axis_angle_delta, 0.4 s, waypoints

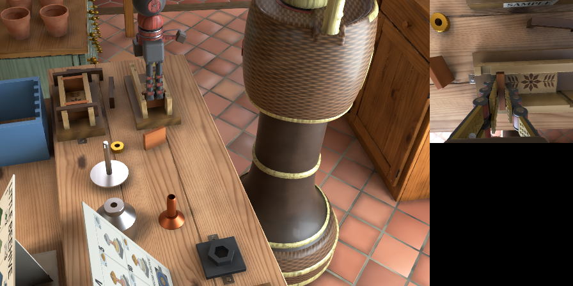R 434 281 86, -2 1 -100, 38 -93 -1, 11. Base. Camera 182 1433 941, 5 -75 -66, -99 -11 5

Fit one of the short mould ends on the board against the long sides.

position: 0.0 -0.1 -0.7; rotation: 0.56 -0.79 -0.25 0.1; gripper: 0.0
base: 0.0 0.0 -0.1
